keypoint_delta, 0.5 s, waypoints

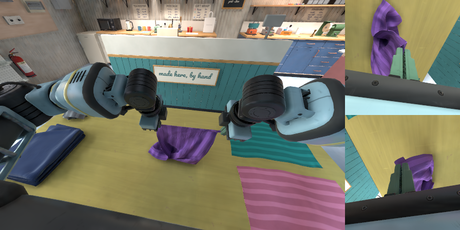R 191 332 269, 4 94 35, -14 35 -93, 2. L -57 334 308, 7 94 34, 14 -35 93, 2. Base. Head 9 43. Camera 1368, 0 68 73, 100 0 0

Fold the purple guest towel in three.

R504440530511479534513481546 L498439530504476542504488538 B500500500 E502499
